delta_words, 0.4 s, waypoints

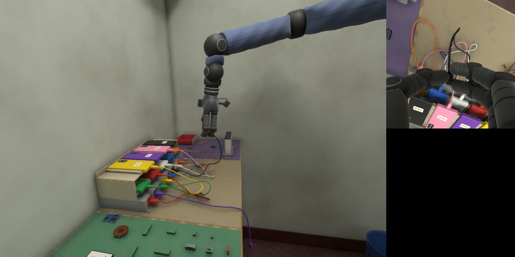R 45 222 803, -15 98 9, 11 11 -99, 2, tips 0 -15 160, 15 7 162, -15 12 161. Base. Camera 1200, -1 23 97, 100 5 0

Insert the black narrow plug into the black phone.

R left 58 down 33 away 41 tipaway 2 cw 15 tipleft 1 close 2t500520486i500483489m500483490 B500500500
